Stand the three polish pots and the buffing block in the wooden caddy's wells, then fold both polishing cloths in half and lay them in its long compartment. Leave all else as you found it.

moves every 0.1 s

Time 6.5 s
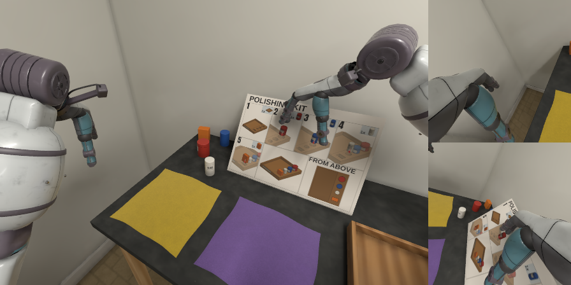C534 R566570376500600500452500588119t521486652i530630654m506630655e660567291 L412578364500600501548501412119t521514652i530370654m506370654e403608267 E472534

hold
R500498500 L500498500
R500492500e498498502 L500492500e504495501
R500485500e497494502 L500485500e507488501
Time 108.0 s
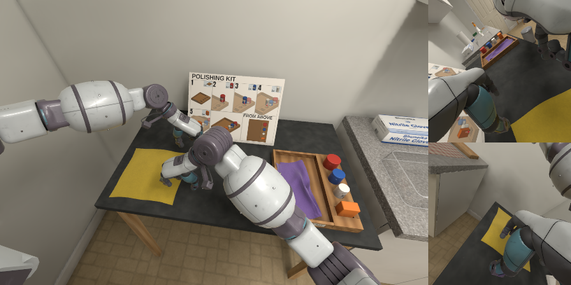C547 R470651340501600508401500515044t521514653i521602655m509554593e577640271 L475649387502600508401500515043t521486653i521398655m509446593e368570319 E514547

R447503505 L446504506e476494478
R447502506502500501500 L446503507501500500500e478493479
R447503505 L447504507e480493481
R449507505502500500500e469491519 L449507506
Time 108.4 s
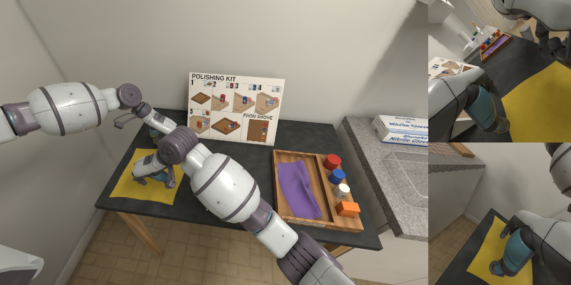C547 R447652342501600509401500515044t521514653i521602655m509554593e559639277 L451650390502600509401501515043t521486653i521398655m509446593e358567310 E514547

R455510505e485481527 L455510506501500501500
R471513504e500480524 L470513505
R486516501e507487515 L486516501
R497512501e509492509 L495511500
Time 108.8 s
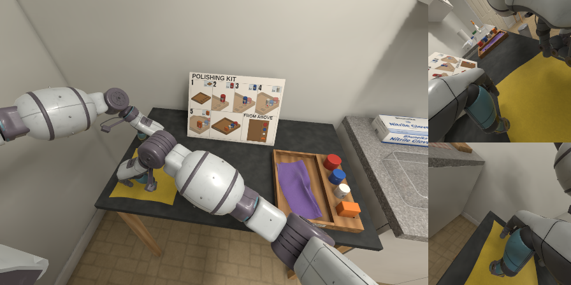C547 R436657343502599510401501515044t521514653i521602655m509554593e556632287 L441656391502599510401500515043t521486653i521398655m509446593e355567306 E514547

R500505501e508494506 L498504501
R500502500e505497503
L499502500
L499501500
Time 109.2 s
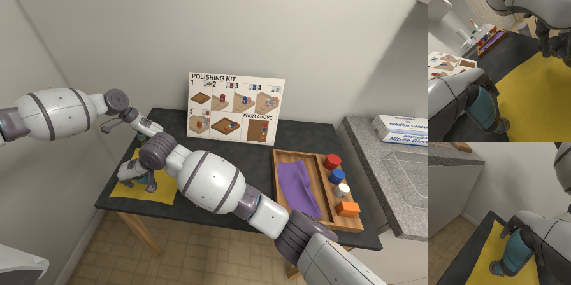C547 R435659344501599510401500515044t521514653i521602655m509554593e558630289 L440657391501599510401500515043t521486653i521398655m509446593e355567306 E514547

R500500500
hold
hold
R500507501 L501507499
R499514501 L502514498
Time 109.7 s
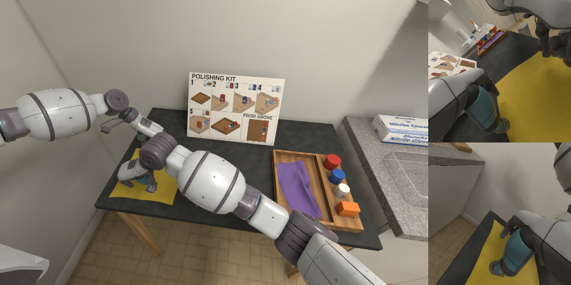C547 R435660344501599510401500515044t521514653i521602655m509554593e557631288 L440658391501599510401500515043t521486653i521398655m509446593e355568306 E514547

R499516501 L502516497
R499512502 L501513498
R500511501 L501512499
R500511500 L501511499
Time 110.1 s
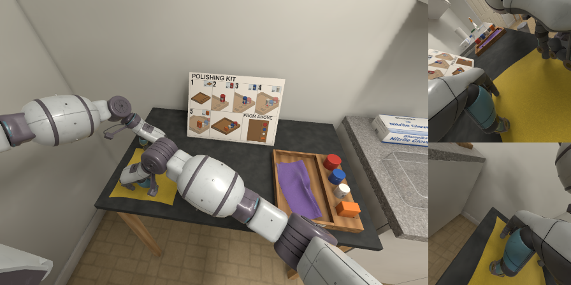C547 R435666344501599510401500515044t521514653i521602655m509554593e557632287 L440664390501599510401500515043t521486653i521398655m509446593e356570306 E514547

R500507500 L500507500
hold
Li501499500
hold
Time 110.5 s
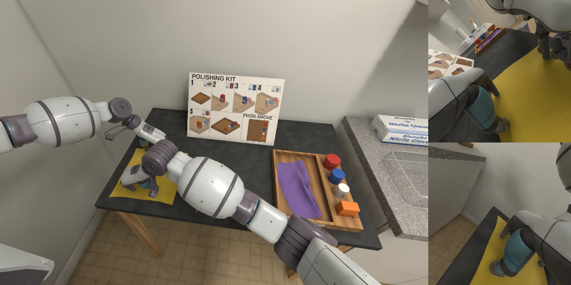C547 R435667344501599510401500515044t521514653i521602655m509554593e557632287 L440665391502599510401501515043t521486653i521399655m509446593e356571307 E514547

Rt501503501i500498500 Lt500497500i501501500
R501504501t501505500i501497500 Lt501495500i501504500
R501505501499500500500t501511500i501491500m500500498 L499505500499501500500t501489499i502509499m500500497
Rt502516499i502486499m500499496 L499505501498501500500t501483499i502515499m500501496
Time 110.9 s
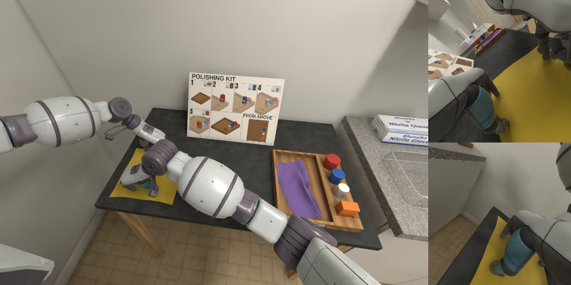C547 R435667344501600510401500515042t520515653i521601655m509554591e557632287 L440665391502600510401501515040t521485653i522403654m509446591e356571307 E514547

R500506501498500501500t502518499i502484499 Lt501482498i502515498m500500496
R500506502t502518498i502485498m500500496 L500505501498500500500t501482498i501513499m500500496
Rt502519498i501489499m500500496 L500505500498500500500t502483498i501511499m500500496
R499506502499500501500t502519498i501492499m500500496 Lt502485498i501509499m500500496
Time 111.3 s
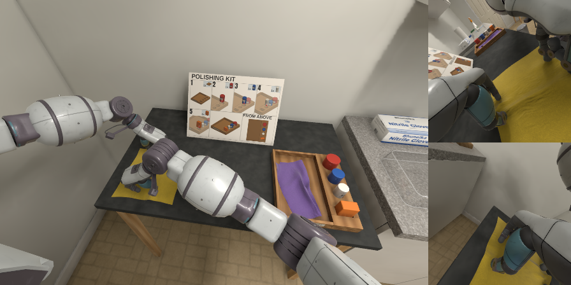C547 R435667344502600508401501515026t521522653i523583653m509554586e556632287 L440665391501600508401500515014t522466652i523416653m509446586e357572308 E514547

R498506502498500502500t502519497i501494499m500500496 L499505501498500500500t501489498i501509498m500500496
R497506501498500502500t502519497i501494499m500500496e503499500 Lt500492499i501509499m500500496
Rt502518497i501495499m500500496e505497503 L497504501498500500500i501509499m500500496
R497505501499500502500i500495499m500501497 Lt500496500i501509499m500499497
